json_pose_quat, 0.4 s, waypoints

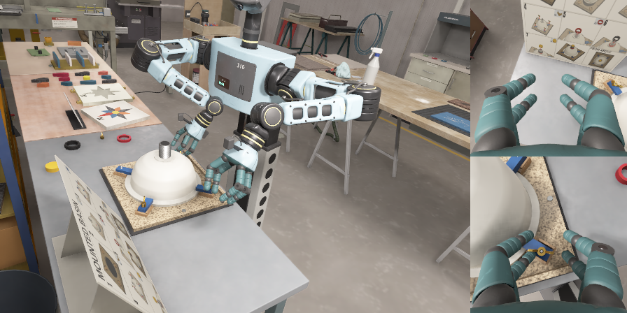R 315 -57 66, 50 -28 -82, -49 -87 0, 43, tips 19 -30 131, 19 30 131, -19 29 131, -19 -30 131. L 555 384 231, 62 -1 -79, -1 -100 0, 38, tips 18 27 131, 19 -27 131, -19 -27 131, -19 27 130. Base. Camera 1048 807 712, -68 -54 -50, -67 73 13
{"right": {"position": [0.315, -0.057, 0.066], "rotation": [0.077, 0.923, -0.240, 0.290], "gripper": 0.043, "thumb": [0.019, -0.030, 0.131], "index": [0.019, 0.030, 0.131], "middle": [-0.019, 0.029, 0.131], "ring": [-0.019, -0.030, 0.131]}, "left": {"position": [0.555, 0.384, 0.231], "rotation": [0.003, 0.946, -0.005, 0.325], "gripper": 0.038, "thumb": [0.018, 0.027, 0.131], "index": [0.019, -0.027, 0.131], "middle": [-0.019, -0.027, 0.131], "ring": [-0.019, 0.027, 0.130]}, "base": [0.000, 0.000, 0.000]}

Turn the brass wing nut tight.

{"right": {"position": [0.327, -0.103, 0.065], "rotation": [0.073, 0.924, -0.241, 0.289], "middle": [-0.019, 0.030, 0.131], "ring": [-0.019, -0.033, 0.131]}, "left": {"position": [0.555, 0.383, 0.231], "rotation": [0.004, 0.945, -0.004, 0.327], "gripper": 0.037, "thumb": [0.019, 0.027, 0.131], "index": [0.019, -0.028, 0.131], "middle": [-0.019, -0.027, 0.130]}}
